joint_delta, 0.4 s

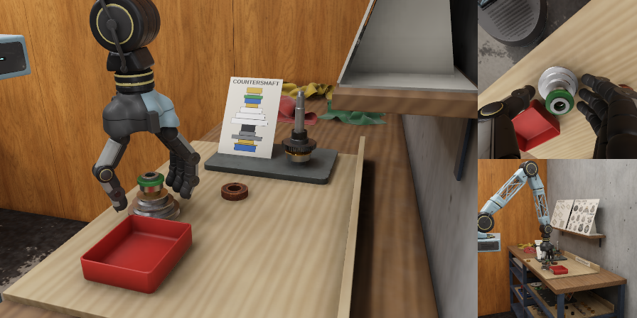R joints -15 38 2 130 -1 11 -42, 526 151 61, 2 3 -100, 50 86 3, 84, tips 0 -55 176, 30 52 178, 0 52 178, -30 52 178. Torso joints 649. Camera 960 -362 373, -42 83 -37, 90 45 -2

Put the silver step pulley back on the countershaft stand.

R499520499498498481502501t500499500i500499500m500499500r500500500
